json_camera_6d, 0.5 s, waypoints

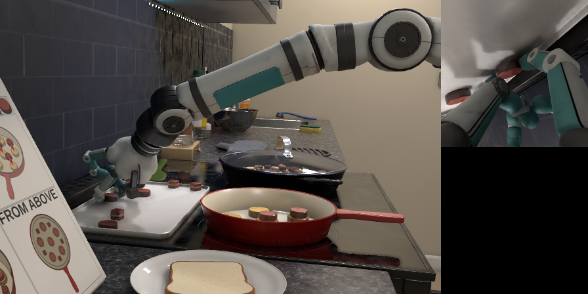R -230 91 1087, -56 63 54, -53 -77 35, 39, tips 0 28 100, 22 -7 146, 16 22 108, -16 22 108, -22 -6 147. Base. Camera 282, 4 -99 -15
{"arm": {"position": [-0.230, 0.091, 1.087], "rotation": [-0.636, 0.088, -0.767, -0.529, -0.773, 0.350], "gripper": 0.039, "thumb": [0.000, 0.028, 0.100], "index": [0.022, -0.007, 0.146], "middle": [0.016, 0.022, 0.108], "ring": [-0.016, 0.022, 0.108], "little": [-0.022, -0.006, 0.147]}, "base": [0.000, 0.000, 0.000]}

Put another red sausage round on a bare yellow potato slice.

{"arm": {"position": [-0.212, 0.032, 1.076], "rotation": [-0.707, 0.073, -0.703, -0.482, -0.778, 0.404], "gripper": 0.039, "thumb": [0.000, 0.028, 0.100], "index": [0.014, -0.006, 0.143], "middle": [0.016, 0.022, 0.108], "ring": [-0.016, 0.022, 0.108], "little": [-0.013, -0.006, 0.143]}, "base": [0.000, 0.000, 0.000]}
